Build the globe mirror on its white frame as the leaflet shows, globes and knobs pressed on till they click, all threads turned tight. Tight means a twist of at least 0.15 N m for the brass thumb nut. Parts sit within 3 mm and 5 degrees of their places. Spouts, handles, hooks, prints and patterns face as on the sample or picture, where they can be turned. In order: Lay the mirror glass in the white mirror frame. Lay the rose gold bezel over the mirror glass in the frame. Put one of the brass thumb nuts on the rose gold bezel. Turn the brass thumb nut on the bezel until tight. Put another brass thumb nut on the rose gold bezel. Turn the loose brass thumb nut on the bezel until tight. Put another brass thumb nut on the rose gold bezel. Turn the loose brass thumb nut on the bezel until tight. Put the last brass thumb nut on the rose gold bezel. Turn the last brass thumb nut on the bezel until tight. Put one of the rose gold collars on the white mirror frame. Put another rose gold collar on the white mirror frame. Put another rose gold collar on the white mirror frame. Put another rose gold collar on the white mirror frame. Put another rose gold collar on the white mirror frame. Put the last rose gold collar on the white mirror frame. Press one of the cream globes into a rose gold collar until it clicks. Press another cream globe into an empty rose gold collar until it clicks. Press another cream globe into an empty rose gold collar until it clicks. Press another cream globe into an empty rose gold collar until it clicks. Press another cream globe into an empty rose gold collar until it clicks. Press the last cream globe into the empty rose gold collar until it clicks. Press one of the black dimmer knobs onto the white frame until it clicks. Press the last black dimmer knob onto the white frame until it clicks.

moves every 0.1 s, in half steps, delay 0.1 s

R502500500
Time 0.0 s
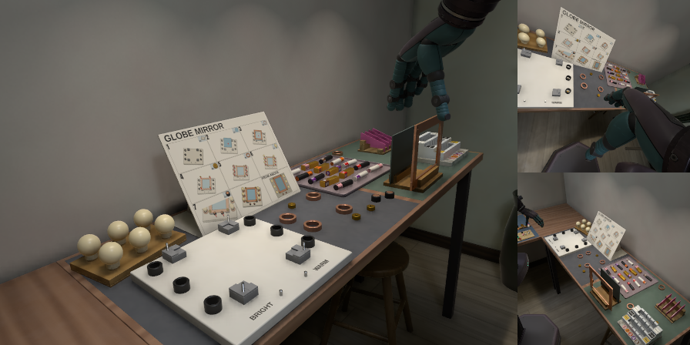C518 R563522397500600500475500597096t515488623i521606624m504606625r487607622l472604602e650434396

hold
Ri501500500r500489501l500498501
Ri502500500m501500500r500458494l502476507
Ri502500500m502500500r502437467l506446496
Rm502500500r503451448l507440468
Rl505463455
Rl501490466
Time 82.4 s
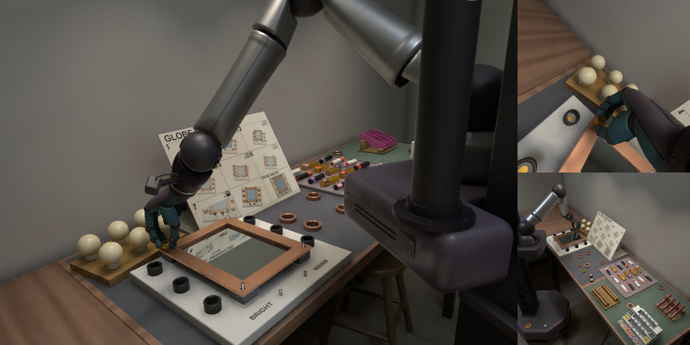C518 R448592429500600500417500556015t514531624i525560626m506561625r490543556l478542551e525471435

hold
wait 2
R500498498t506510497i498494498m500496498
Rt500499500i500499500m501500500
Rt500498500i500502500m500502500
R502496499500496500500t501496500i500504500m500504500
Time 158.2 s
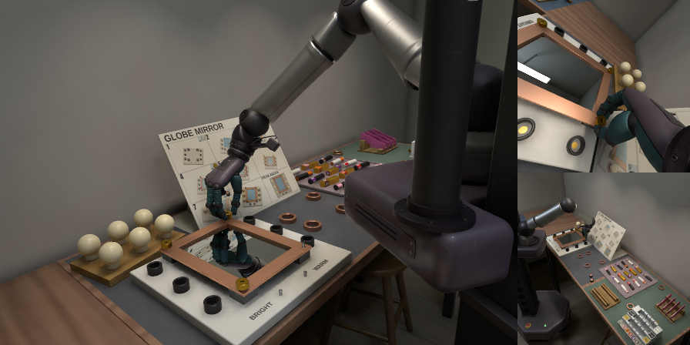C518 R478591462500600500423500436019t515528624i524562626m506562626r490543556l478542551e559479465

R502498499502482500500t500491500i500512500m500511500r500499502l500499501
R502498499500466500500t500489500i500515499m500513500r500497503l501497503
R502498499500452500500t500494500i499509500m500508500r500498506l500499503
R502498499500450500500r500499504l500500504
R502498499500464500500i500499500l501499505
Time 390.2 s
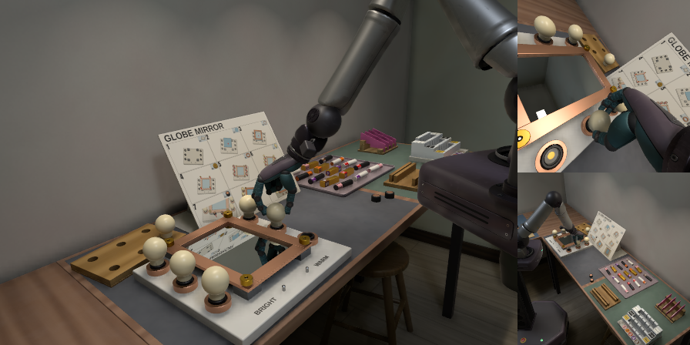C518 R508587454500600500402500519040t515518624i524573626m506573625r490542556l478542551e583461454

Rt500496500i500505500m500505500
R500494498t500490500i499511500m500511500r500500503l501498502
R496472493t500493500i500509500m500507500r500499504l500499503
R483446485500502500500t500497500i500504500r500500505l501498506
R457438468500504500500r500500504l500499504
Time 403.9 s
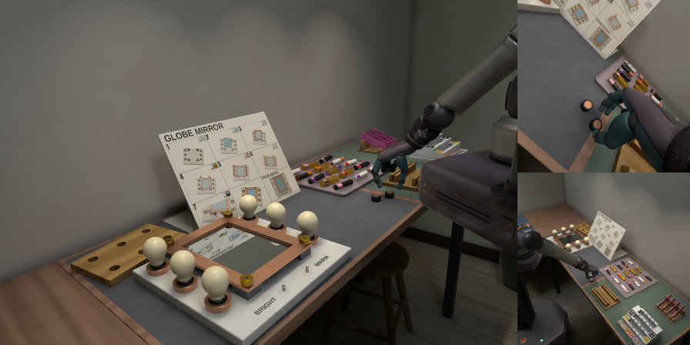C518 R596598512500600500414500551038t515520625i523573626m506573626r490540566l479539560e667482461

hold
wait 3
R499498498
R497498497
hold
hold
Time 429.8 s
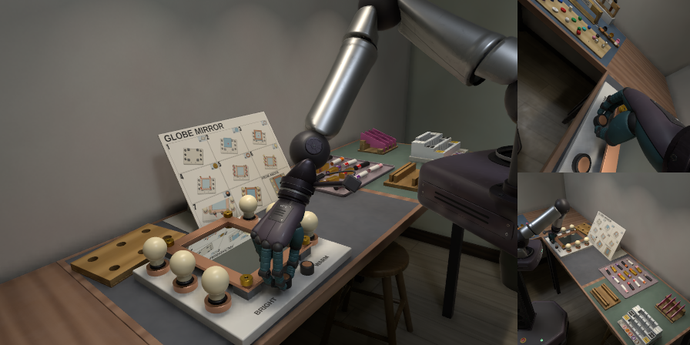C518 R509596395500600500437500422020t515529624i524564626m506564625r490542556l478542551e568479459

R502514500
hold
R504502499
Ri499488496m500490497r500501500
hold
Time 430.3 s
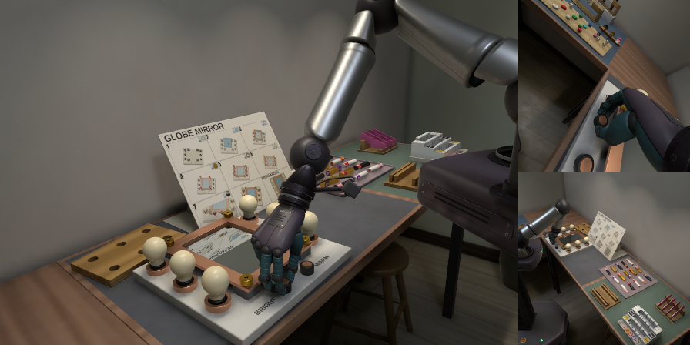C518 R509597395500600500437500422020t514529624i524563626m506564626r490543556l478542551e567480459

hold
Rt502510497i498494498m500495498
R502498499t501500500i499500500m500499500r500499500
Rt501498500i499503500m500502500
R502496499t501496500i500504500m500504500
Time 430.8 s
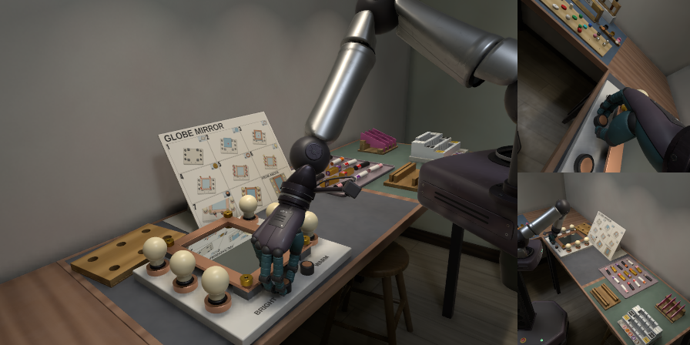C518 R509597395500600500437500422024t514527624i524566626m507567626r490542556l478542551e567480459

R502490499t500496500i500504500m500504499
R500482498
R500476498t500499500i500502500r500499503l500499503
R500474498t501500500r500499504
R500480498r500497504l501498506
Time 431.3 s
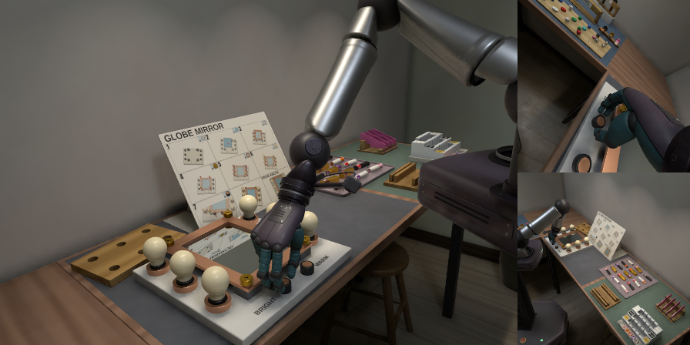C518 R509594395500600500437500422031t514524624i524570626m507570625r490541559l478541553e569478459

Rr500499506l500499503
Rl500500503
Rm500499500l500500502
Rr500500502
hold
Rt500504500i500494500m500495500l501499502
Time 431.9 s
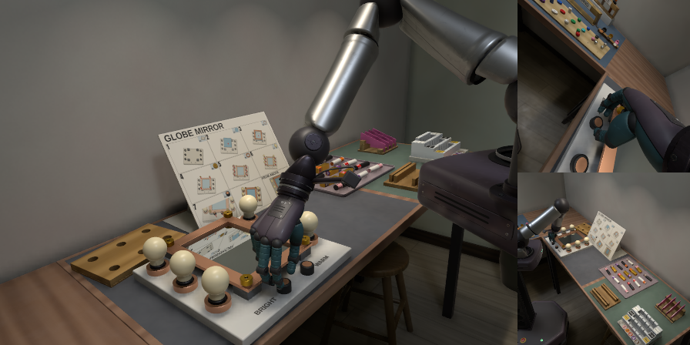C518 R509593395500600500437500422030t515524624i524569626m507569625r490540565l478540558e569477458

R502498499
Rt500504500i500494500m500495500
Rt500504500i500493500m500495500
Rt500504500i500494500m500495500
Rt500504500i500493499m500495500
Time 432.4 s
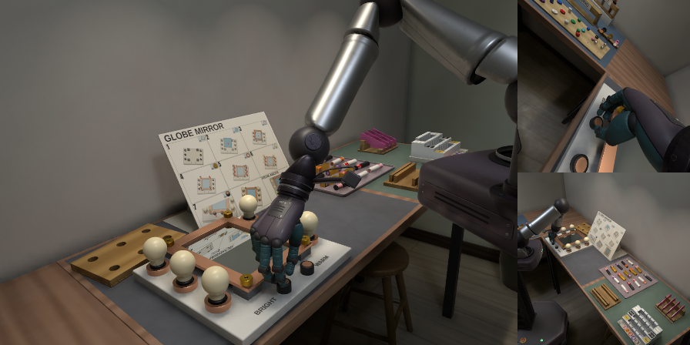C518 R509593395500600500437500422014t515531624i524559626m507560625r490540566l479539560e569477458

Rt500504500i500493499m500495500
Rt500504500i500494500m500495500
R502502500t500504500i499495500m500495500
R502508500t500504500m500495500
R502516500t500504500m500496500
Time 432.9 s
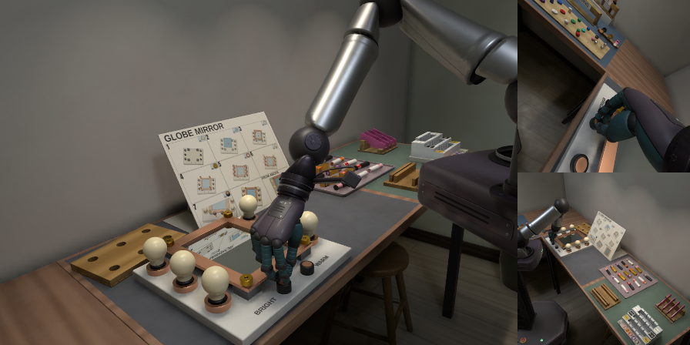C518 R509594395500600500437500422000t515537624i523550625m507552625r490540566l479539560e569477459

R502520499t500504500
R502526499t500501500
R502534499t501507497i500498499m499497498r500500499l500500499
R504536501r500501498l500500498
Rt501510497m500499499
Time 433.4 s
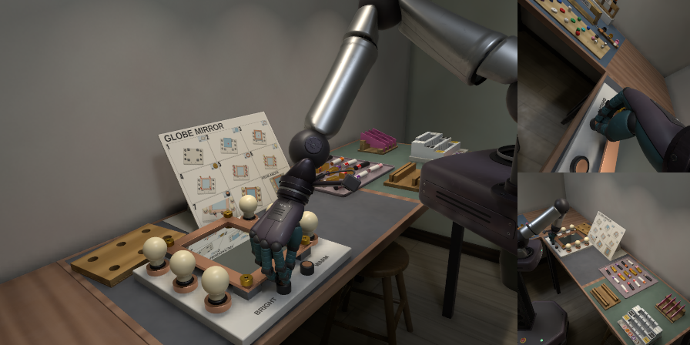C518 R508594394499600500437499423000t515534625i523548624m506548624r490540565l479539559e568478458

Rr500501498l500501498
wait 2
R507514504t501509498i500502501m500502501r500500499
R507496504t501501499i502510502m500510502r500499501l500499501
R505492503t500492500i502516502m500519502r500500502l500499502
R504492501t500487500i501517501m500519501l500499502
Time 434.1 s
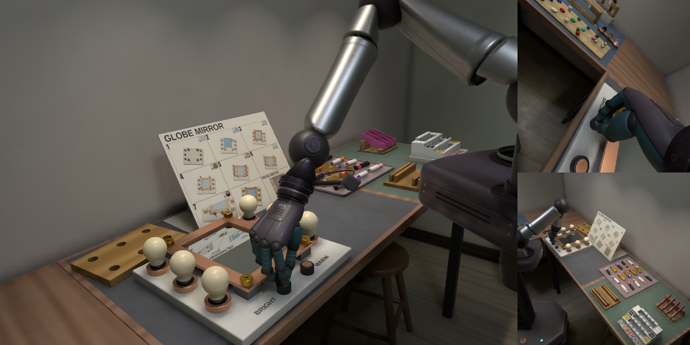C518 R509594395500600500437500423002t515536624i523551624m506554625r490540563l478539557e569478458

Ri500518500m500514500r500500502
Rm500506500l501500501
R502496499i499505500
hold
Ri500499500
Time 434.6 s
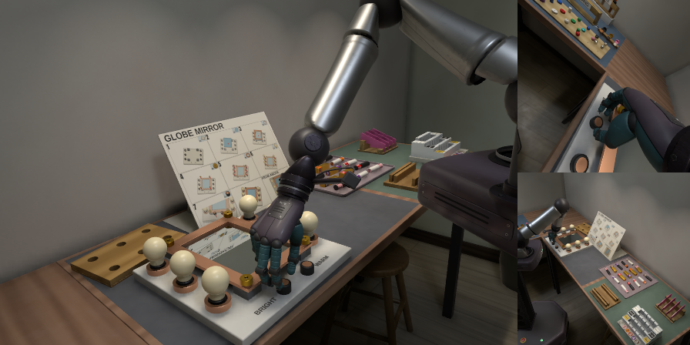C518 R509593395500600500437500422034t515523624i523571625m506571625r490540566l479539559e569477459

R502500499
R502508499
R502518499
R502524499
R502526499
hold
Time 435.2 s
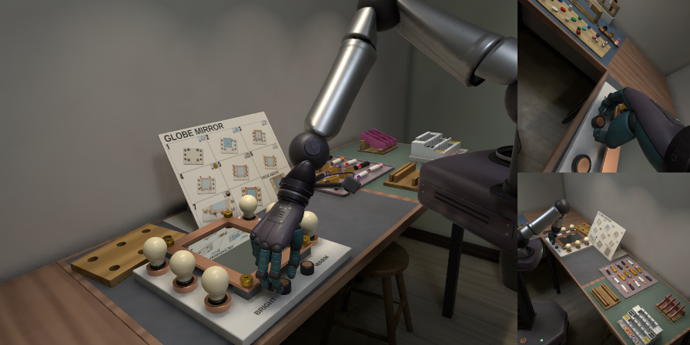C518 R509596395500600500437500422034t515523624i524571625m506571625r490540566l479539559e567479459

hold
R502502499
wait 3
Rt500505500i500496500m500495500
R502498499
Rt500505500i500496500m500495500
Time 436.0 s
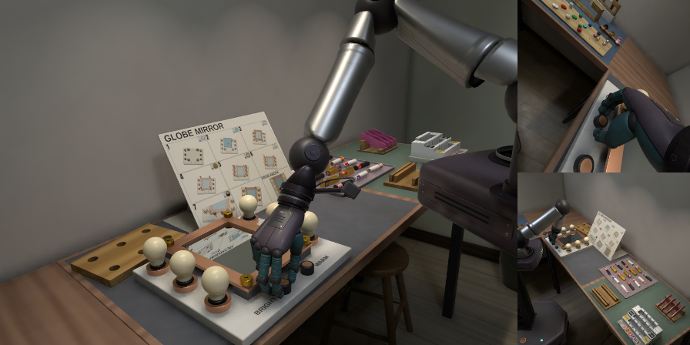C518 R509598395500600500437500422027t515526624i524568625m506568625r490540566l479539559e567480459

Rt500504500i500496500m500495500
Rt500499500i500496500m500495500
R502500499i500496501m500499500
Rt500503499i500501500m500498499
Rt501512497i499497498m500494497r500500499l500500499
R502496500t502521494i499492497m499490496r500500497l500500497
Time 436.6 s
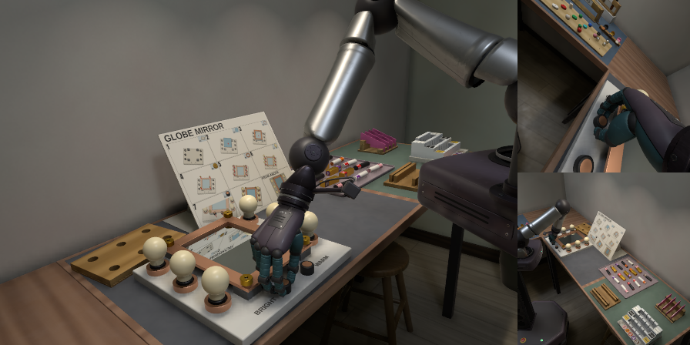C518 R509598395500600500437500422023t515527624i524564626m506565626r490540566l479539559e567480459

R502492499t502525492i498489496m499487495
Rr500500497l501500497
Rr500500497
Rl501501498
Rt503523492r499500497l500500498
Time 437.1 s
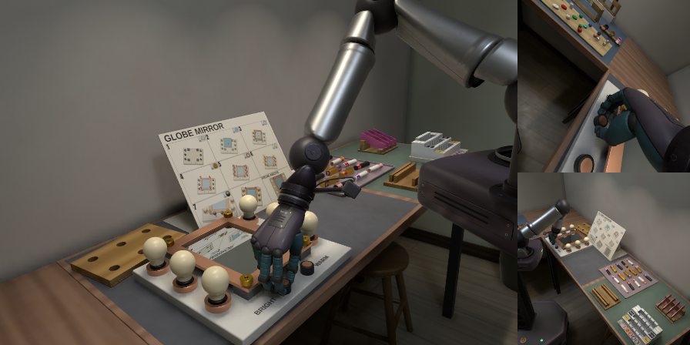C518 R509598395500600500437500422020t514529624i523564625m506564626r491540561l480539555e567480459

hold
Rr500501497l500500498
Rt501512497i499495499m500493498r500500499l500501499
R500496500t499500500i500499500m500499500r500500501l500500501
Rt500498500i500502500m500502500
Rt500496500i500504500m500504500l501500501
R502482499t500491500i500511500m500512499r500500502l501500502
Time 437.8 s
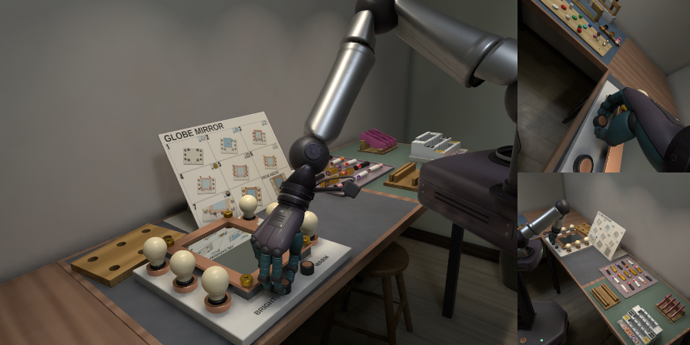C518 R509597395500600500437500422026t514526624i523566625m506566626r490540560l479539554e567480459

R504452499t501487499i500514500m500514499l500500503
R504422499t501491500i500510500m500510499r500499503l500500503
R506404500r500499503l500500503
R513394499r500500502
R523386500r500500502l500500502
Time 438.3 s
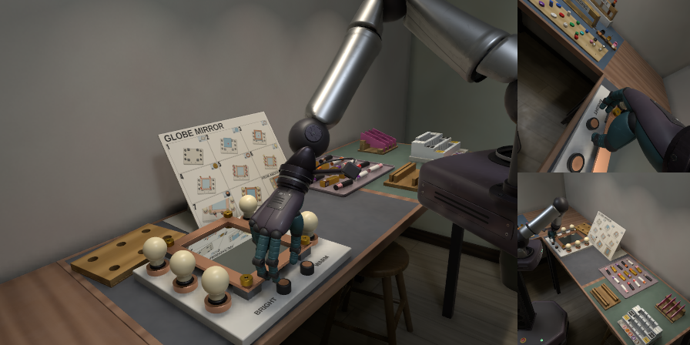C518 R509585395500600500437500423050t515514624i523579625m506580625r490539563l479539558e575470458

R533380500
R546378499r500500502
R544400499r500501501
R531438500
hold
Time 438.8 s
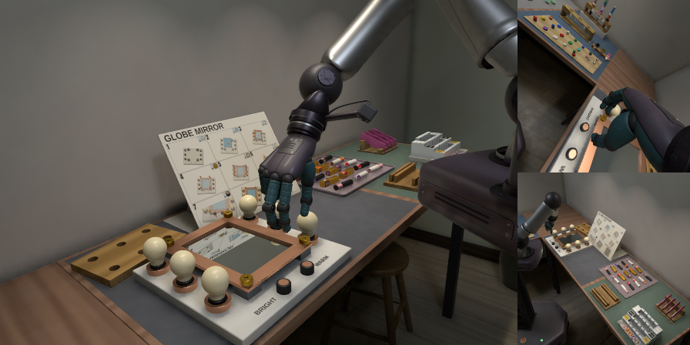C518 R516561395499600501437500423051t515514624i523579625m506580625r490540566l478539559e593458456

hold
hold
R502498499
hold
hold
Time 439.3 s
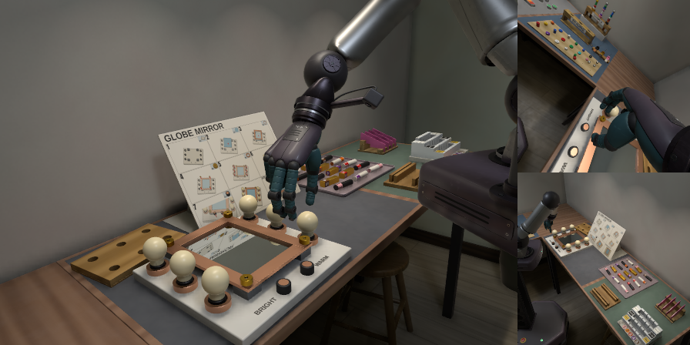C518 R517560395500600500437500422051t515514624i523579625m506580625r490540566l478539559e594458456

hold
hold
hold
hold
hold
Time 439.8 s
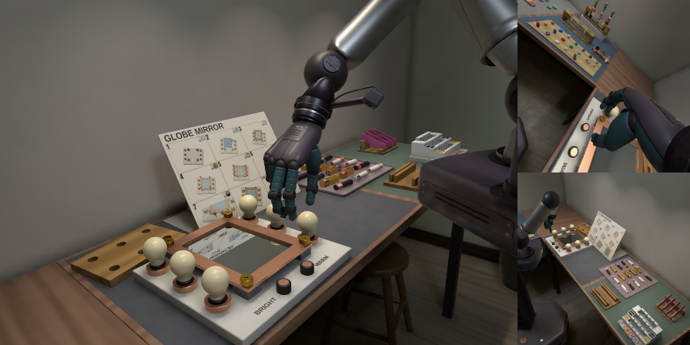C518 R517560395500600500437500422051t515514624i523579625m506580625r490540566l478539559e594458456

done
